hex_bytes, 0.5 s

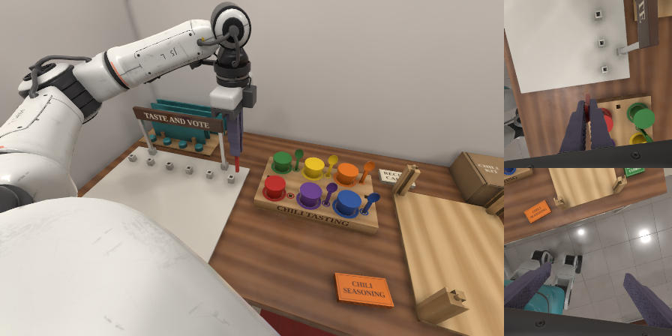R 339 142 -84, 0 100 0, 74 0 -68, 128. L -38 330 432, -1 100 0, 28 0 96, 8. Base. Head 43 42. Camera 528, 0 67 74, 100 0 0

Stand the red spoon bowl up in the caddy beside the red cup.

8008008008008008000002248F189B800800800F5B800800800800800
